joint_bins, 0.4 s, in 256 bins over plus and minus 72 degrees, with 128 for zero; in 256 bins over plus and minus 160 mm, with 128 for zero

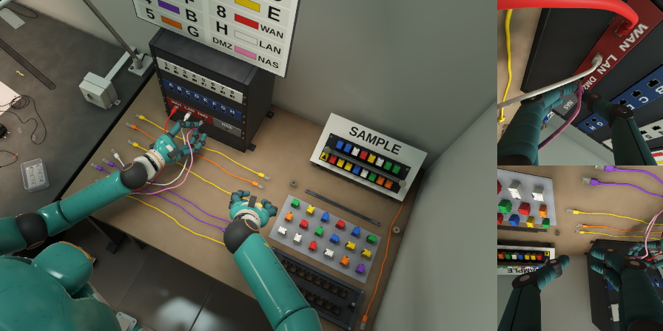R joints 96 87 -98 125 54 -43 -25, 508 -268 196, 62 15 -77, -23 97 0, 31, tips 0 -25 146, 12 24 147, -12 23 147. L joints 37 3 -25 78 -35 -27 -97, 660 1 118, 96 -25 -12, 24 51 83, 12, tips 0 6 144, 12 -12 143, -12 -33 147. Torso joints 481. Base. Camera 158 -394 1171, 40 17 -90, 46 -89 3

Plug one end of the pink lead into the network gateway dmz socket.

128 128 128 128 128 128 128 63 128 128 128 128 128 128 128 128 128 129 133 125 130 138 126 125 0 128 128 128 128 128 128 128 128 128 128 128 128 128
